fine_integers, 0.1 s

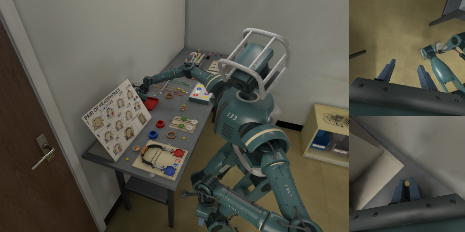R 512 -592 20, 58 21 -79, 33 -94 -1, 13. L 303 298 66, 1 0 -100, -59 -81 0, 57. Base. Camera 518 716 950, -17 -76 -62, -97 22 0
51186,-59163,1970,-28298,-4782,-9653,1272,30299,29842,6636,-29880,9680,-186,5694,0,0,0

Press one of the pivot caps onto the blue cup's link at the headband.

50180,-59285,4757,-28299,-4783,-9664,0,30295,29847,6637,-29881,9679,-189,5694,-5,-11,0
